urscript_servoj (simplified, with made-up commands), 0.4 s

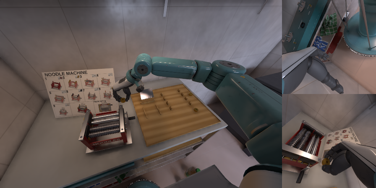R joints 93 33 -85 99 84 -56 4, 507 -35 995, 1 0 -100, 44 90 0, 20, tips 15 28 124, 24 64 126, 6 62 125. L joints -55 20 0 110 0 -35 1, 25 337 610, -38 27 -89, -88 21 44, 96, tips 15 12 123, 21 -106 124, 4 -106 125. Torso joints 299. Base. Head -17 43. Camera 150 -25 1358, 69 -22 -69, -30 -95 0
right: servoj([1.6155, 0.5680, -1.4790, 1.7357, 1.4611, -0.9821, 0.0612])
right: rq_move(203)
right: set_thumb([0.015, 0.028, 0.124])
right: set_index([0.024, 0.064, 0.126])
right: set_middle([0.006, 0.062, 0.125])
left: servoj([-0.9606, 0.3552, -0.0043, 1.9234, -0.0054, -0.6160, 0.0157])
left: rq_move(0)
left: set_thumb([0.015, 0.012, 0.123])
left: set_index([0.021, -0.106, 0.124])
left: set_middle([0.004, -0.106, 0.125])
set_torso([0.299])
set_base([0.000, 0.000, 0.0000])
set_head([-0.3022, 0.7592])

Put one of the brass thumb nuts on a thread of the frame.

right: servoj([1.6098, 0.5274, -1.4965, 1.7228, 1.5079, -0.9652, -0.0184])
right: rq_move(243)
right: set_thumb([0.017, 0.039, 0.122])
right: set_index([0.023, 0.057, 0.124])
right: set_middle([0.006, 0.060, 0.124])
left: servoj([-0.9567, 0.3545, -0.0061, 1.9160, -0.0057, -0.6132, 0.0152])
set_torso([0.300])
